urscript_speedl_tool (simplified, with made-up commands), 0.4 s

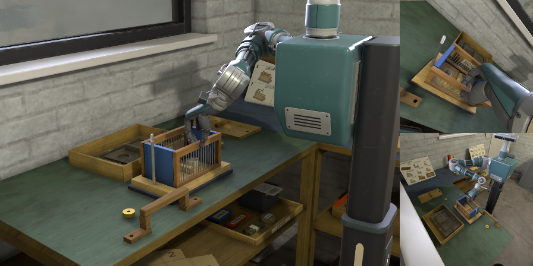R -10 494 1339, -2 100 2, -78 -3 63, 9, tips 15 34 124, 24 58 125, 7 58 125, -10 43 56, -22 42 51. Base. Camera 1486, 0 33 94, 100 1 0

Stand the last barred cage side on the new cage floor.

speedl(in_tool([0.000, 0.000, 0.000, 0.00, 0.00, 0.00]), a=5)
rq_move(207)
set_thumb([0.000, -0.018, 0.001])
set_index([0.000, 0.019, 0.001])
set_middle([0.001, 0.019, 0.001])
set_ring([0.000, -0.004, 0.003])
set_little([0.000, 0.000, 0.000])
set_base([0.000, 0.000, 0.000])
